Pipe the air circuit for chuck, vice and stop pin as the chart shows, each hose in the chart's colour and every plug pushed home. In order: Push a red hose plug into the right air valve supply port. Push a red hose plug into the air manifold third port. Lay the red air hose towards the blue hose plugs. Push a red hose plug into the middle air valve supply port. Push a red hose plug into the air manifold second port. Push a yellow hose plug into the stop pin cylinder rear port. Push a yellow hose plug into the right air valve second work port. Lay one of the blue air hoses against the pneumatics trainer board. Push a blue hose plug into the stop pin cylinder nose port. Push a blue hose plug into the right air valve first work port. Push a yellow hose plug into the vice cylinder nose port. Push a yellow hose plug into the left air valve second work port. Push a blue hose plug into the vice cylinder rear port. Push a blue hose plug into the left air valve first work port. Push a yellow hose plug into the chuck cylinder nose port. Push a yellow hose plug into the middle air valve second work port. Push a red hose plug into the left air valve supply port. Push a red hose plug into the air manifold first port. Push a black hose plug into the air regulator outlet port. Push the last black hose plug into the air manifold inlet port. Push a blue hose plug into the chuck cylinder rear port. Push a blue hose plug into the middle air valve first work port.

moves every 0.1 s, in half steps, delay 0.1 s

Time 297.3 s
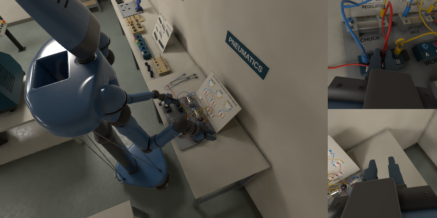C554 R546728363577564499499500400026e448750365 L501817490583555497495501400011e386751463

L497502500
L497500500
hold
hold
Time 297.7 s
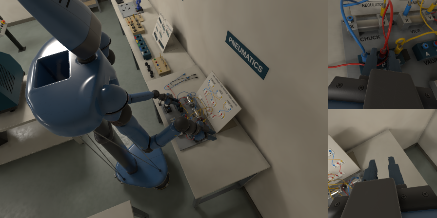C554 R547729364576565499499500400026e449751365 L501817490582557496495500400026e385752463

hold
hold
hold
hold
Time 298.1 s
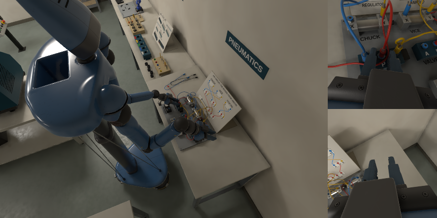C554 R546728363576564499499500400026e449750365 L501817490582557496495500400026e385751463

hold
L487480500
L472456501
L462430501
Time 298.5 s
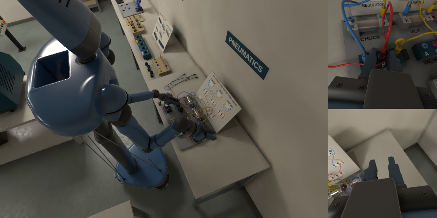C554 R547729364576565499499500400026e449750365 L499814490582557496495500400026e382751461

L463412503
L470404502
L477406501
L487426500
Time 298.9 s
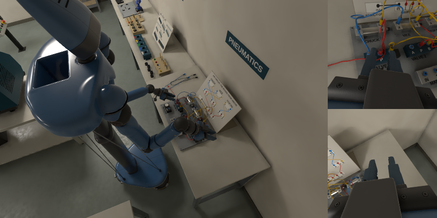C554 R546728363576564499499500400026e449750365 L491794490582557496495500400026e373748455

L493452501
L498476501
hold
hold
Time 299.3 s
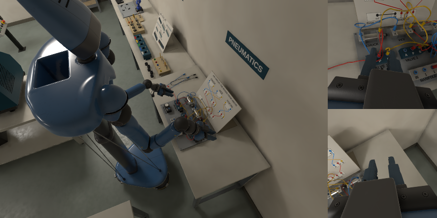C554 R546729363576564499499500400026e449750365 L490785490582558496495500400026e372748454

hold
B500502497
B499506487
B497512472
B496518458
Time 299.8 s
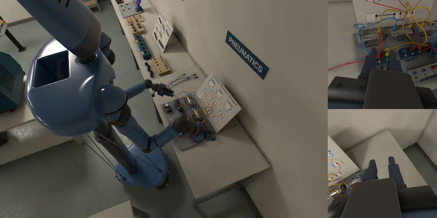C554 R545729360576565497496500400026e445750365 L492785489582557494492500400026e372748457

B495524447
B494528438
B494530432
B494531430
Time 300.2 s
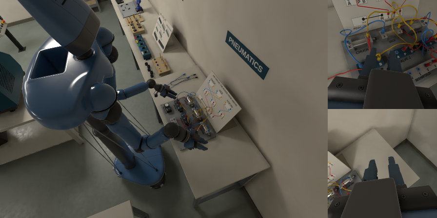C554 R528728345575564484478500402026e430750367 L498785481579557480475500403026e376748471

B494531431
B495528435
B496525441
B496521452
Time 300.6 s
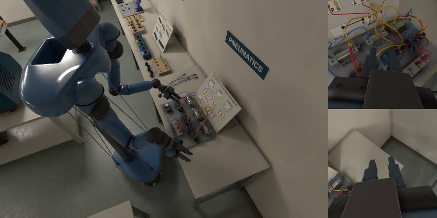C554 R505728331570564468459500409026e415750372 L504785470574557464456500410026e383748485

B496515465
B498509478
hold
hold
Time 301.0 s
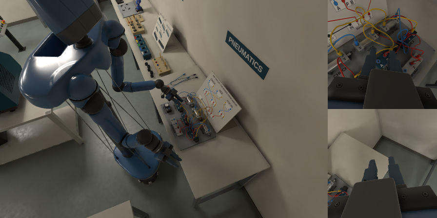C554 R494728327566564462450500413026e410750375 L507785465570557457447500415026e386748490

L500500497
hold
hold
hold
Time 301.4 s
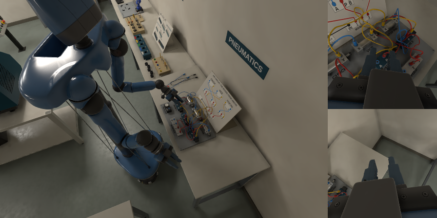C554 R495729326566565462450500413026e410750375 L507785464570557457448500415026e386748490

L498500525505502503500
L500500550514502507500
L513502568526504515500
L523504583538508523500
